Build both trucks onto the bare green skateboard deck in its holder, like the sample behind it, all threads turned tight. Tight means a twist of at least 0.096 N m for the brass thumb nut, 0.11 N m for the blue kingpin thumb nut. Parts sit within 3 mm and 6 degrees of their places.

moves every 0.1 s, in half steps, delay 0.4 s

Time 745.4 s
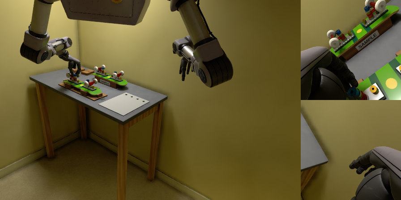C525 R551588520500600500510500600096t515488623i526605624m505606625r484606622l460602603e557548415 L382619579500600499450499413015t515468624i522439626m505438626r488457556l472460551e374561482

L502500502500380502500i500498500r500502504l500501503
L499500504500380502500r500501505l500501504
L500500502500388502500r500501505l500501504
L500498502499426504500r500501505l500501505
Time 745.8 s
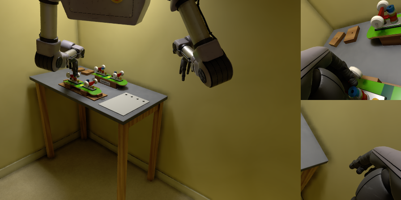C525 R551588520500600500510500600096t515488623i526605624m505606625r484606622l460602603e557548415 L382619580501600500530500405019t515470624i522437626m505435626r488457556l472460551e392567475

L500500500499468504500i500500499m500499500r500501505
L500502498498494502500r500501504l500501503
hold
hold
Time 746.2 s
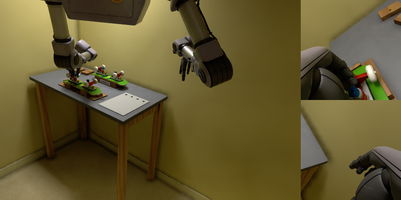C525 R551588520500600500510500600096t515488623i526605624m505606625r484606622l460602603e557548415 L382619580501600501591500458020t515471624i522435626m505436626r489459562l473461556e409567487

Ll500500501
hold
Lt500498500m500502500
Lt500495500i500504500m500506500
